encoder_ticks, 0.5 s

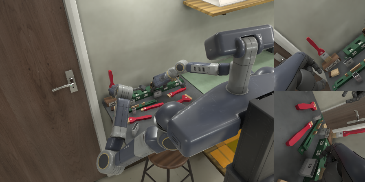R joints 25 77 -90 63 94 -40 -67, 658 -45 58, 50 -3 -87, 6 100 0, 42, tips 15 7 124, 15 86 126, 6 44 74, -10 40 66, -21 39 60. L joints 57 55 -64 108 35 -73 26, 565 236 162, 30 -2 -95, -95 9 -30, 8, tips 15 -31 124, 15 -63 125, 6 -44 74, -10 -41 66, -22 -39 59. Torso joints 521. Base. Camera -401 527 959, 74 -30 -60, -42 -90 -7
2337,2922,1028,2766,3122,1591,1289,42,15,7,124,15,86,126,6,44,74,-10,40,66,-21,39,60,2694,2675,1319,3282,2442,1222,2340,8,15,-31,124,15,-63,125,6,-44,74,-10,-41,66,-22,-39,59,521,0,0,2048

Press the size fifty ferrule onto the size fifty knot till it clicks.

2333,2891,1027,2748,3114,1606,1265,36,15,11,124,15,82,126,6,44,74,-10,40,66,-21,39,60,2694,2675,1319,3282,2442,1222,2340,8,15,-31,124,15,-63,125,6,-44,73,-10,-41,65,-21,-39,59,521,0,0,2048
